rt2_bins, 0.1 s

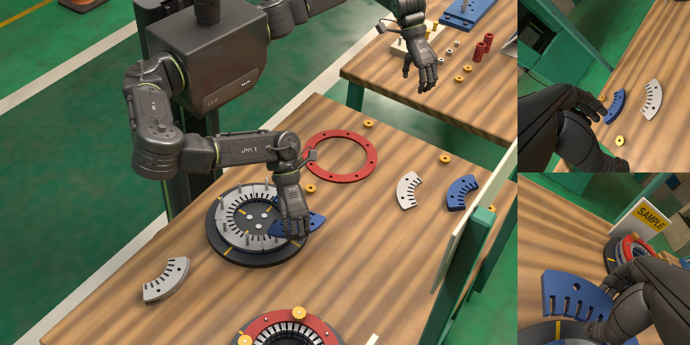R 509 -132 108, 1 0 -100, 90 -43 1, 39, tips 13 14 104, 17 66 105, 3 66 105, -10 64 102, -23 69 92. L 451 356 239, 1 0 -100, -95 30 -1, 58, tips 12 -4 105, 18 -74 105, 3 -74 105, -11 -75 102, -22 -73 92. Base. Camera 1066 -767 1172, -51 47 -72, 68 73 -1

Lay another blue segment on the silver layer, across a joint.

0 128 128 128 128 128 128 178 128 128 128 128 128 128 128 128 128 128 128 128 128 128 128 128 128 128 128 128 128 72 128 128 128 128 128 128 128 128 128 128 128 128 128 128 128 119 131 120
